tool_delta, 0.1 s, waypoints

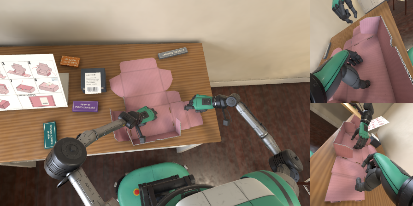R 321 1030 318, -18 98 2, -98 -18 8, 23, tips 16 20 113, 16 73 114, 6 44 72, -10 40 64, -21 39 58. L 94 1088 266, 0 100 1, -85 1 -52, 65, tips 16 -5 124, 21 -84 125, 4 -85 125, -12 -86 122, -28 -88 109. Base. Camera 1105, 12 94 32, 99 -13 0

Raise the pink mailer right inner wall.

R489477516501503483504t499501497i500500498m500500500r500500500l500500500 L501506518500500500485t499495501i499500501m500500500r500500500l500500500 B500500500
